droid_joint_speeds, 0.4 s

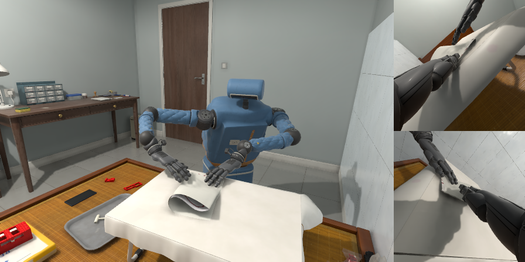R joints 75 102 -58 100 -41 42 122, 576 -508 256, 21 14 -97, 80 55 25, 27, tips 58 103 74, 33 142 97, 6 152 102, -22 141 101. L joints 109 -13 -93 74 43 -42 50, 615 -296 216, 19 -28 -94, -51 79 -34, 28, tips 58 -103 74, 33 -142 96, 6 -153 101, -22 -144 97. Torso joints 20. Camera 1436 -623 732, -93 24 -28, 25 97 1

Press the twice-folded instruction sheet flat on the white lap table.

[-0.03, -0.49, 0.39, -0.61, -0.37, 0.42, 0.13, 0.71, 0.000, 0.000, 0.000, 0.000, 0.000, 0.000, 0.000, 0.003, -0.002, 0.001, 0.002, -0.001, 0.00, 0.00, 0.00, 0.00, 0.00, 0.00, 0.00, 0.86, 0.000, 0.000, 0.000, 0.000, 0.001, 0.002, 0.000, 0.000, 0.003, 0.000, 0.000, 0.000, 0.000]
